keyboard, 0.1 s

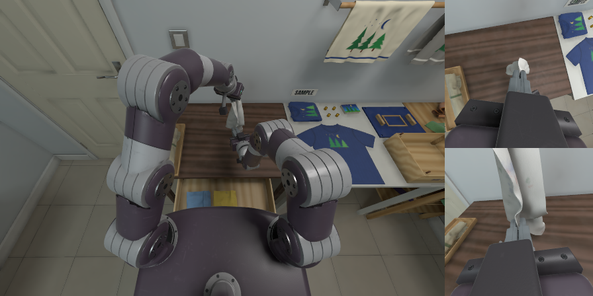R 62 699 550, -24 26 93, 97 1 25, 6. L 46 497 567, 23 83 51, 92 -2 -39, 2. Base. Head 0 57. Camera 1628, 0 84 54, 100 0 0

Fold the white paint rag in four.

R> d4 r5 s4 k3 l1 x6 L> a6 f1 s4 k1 q1 l1 x2
